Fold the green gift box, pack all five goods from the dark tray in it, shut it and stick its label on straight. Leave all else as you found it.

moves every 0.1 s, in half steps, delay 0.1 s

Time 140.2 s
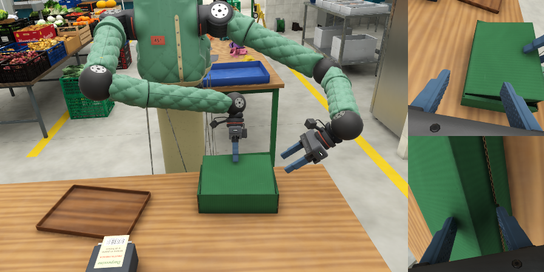C529 R517667502496590457507543590056e401580504 L552643460421561507509500600070e622607580

R499522515556500495500
R499520510550500495500
R500518506533500496500
R499514504520500498500
R497508501
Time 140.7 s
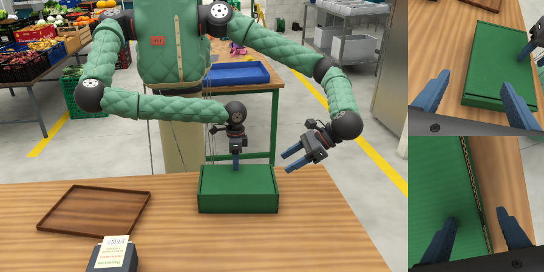C529 R517673504500600496508504600055e393591506 L552644460421561507509500600070e622607581

hold
hold
hold
R497468501
R497436501
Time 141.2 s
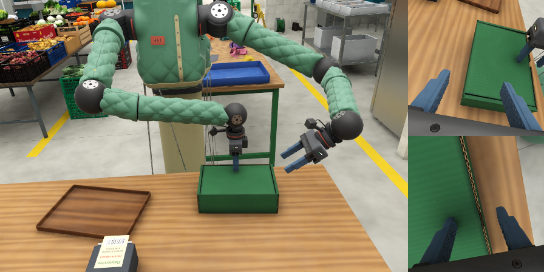C529 R517674504500600500508500600055e393593507 L552643460421561507509500600070e622607581

R497420501
R497418503
R499418504
R499424502
R499454502
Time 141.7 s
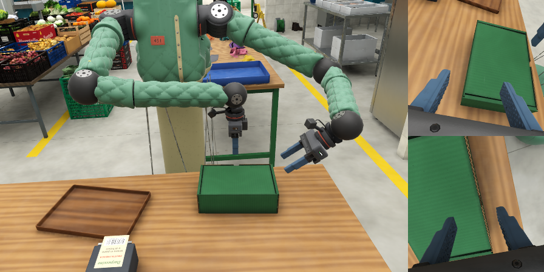C529 R517653504500600499508501600055e391583504 L552643460421561507509500600070e622607581

hold
R497496501
hold
hold
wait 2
R497496503
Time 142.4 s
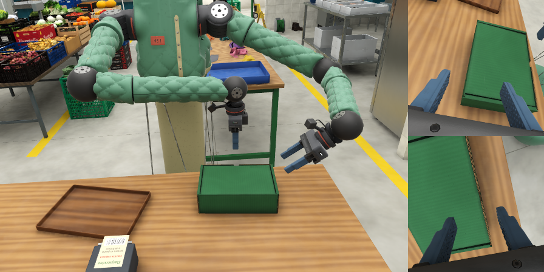C529 R517649504500600500508500600055e391580504 L552643460421561507509500600070e622607581

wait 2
R499498504
hold
B501500501
B503498505
B507496510
B511495514
B514493518
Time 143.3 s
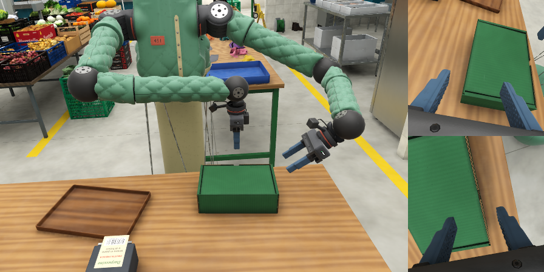C529 R519649504500600499506501600055e393580501 L554643460421561506507500600070e622607582

B517491523
B521490528
B524489531
B525488533
B527486536
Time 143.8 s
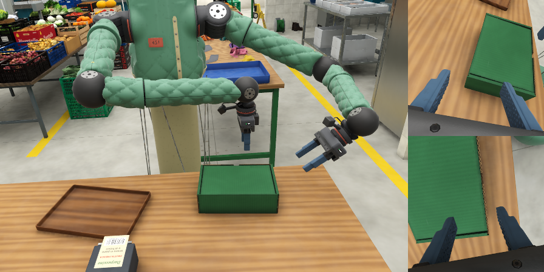C529 R526649501500600500498500600055e403580487 L565643460421561499499500600070e624607587

B529485539
B531485541
B532485542
B531485542
B531485541
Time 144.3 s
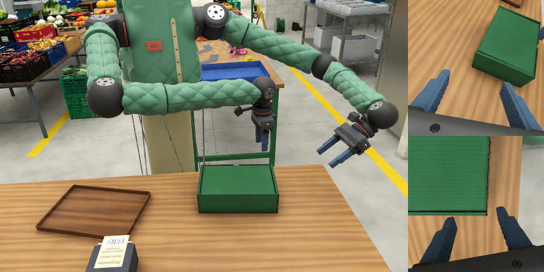C529 R542649498500600500482500598055e421580466 L587643463422561487483500599070e625607598

B531485541
B530486539
B527487536
B526488535
B523489531
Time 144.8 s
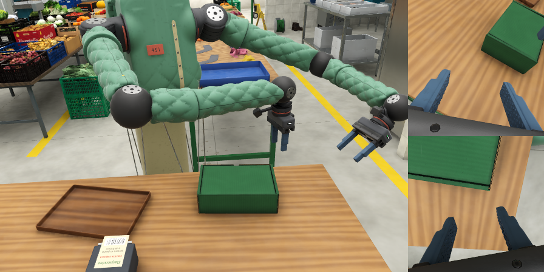C529 R558649497500600500468500595055e442580447 L607644469425561476469500595070e625607608

B521490528
B518491524
B515492519
B511494514
B507496510
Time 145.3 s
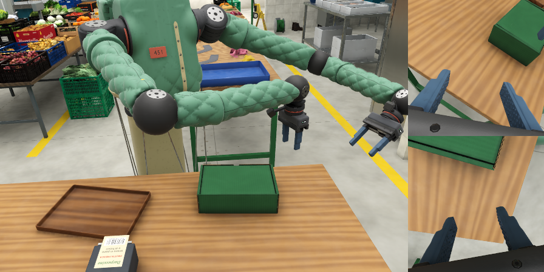C529 R568649497500600500459500591055e458580437 L620644475427561468460500592070e624607615

hold
hold
hold
hold
hold
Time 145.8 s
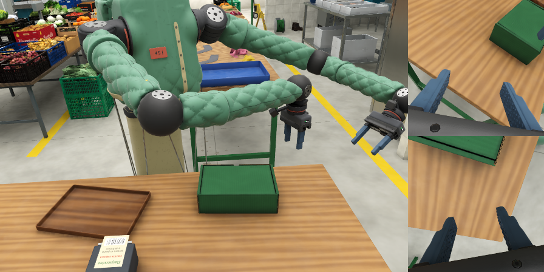C529 R569649498500600499457501590055e461580435 L622643476428561467458500591070e623607616

hold
Re513486505
R497496503e520456504
Re522440504
Re521440505
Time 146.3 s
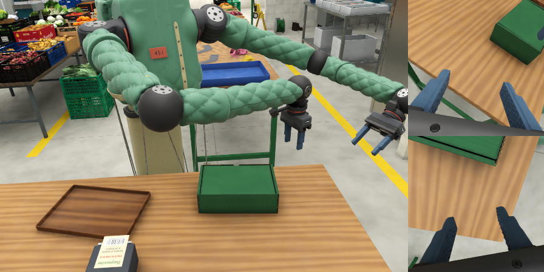C529 R570650498500600500457500591055e462575435 L622644476428561467458500591070e623607616

Re520438507
Re524440511 L496496501
Re525442513
Re523452514 Le498508483
hold
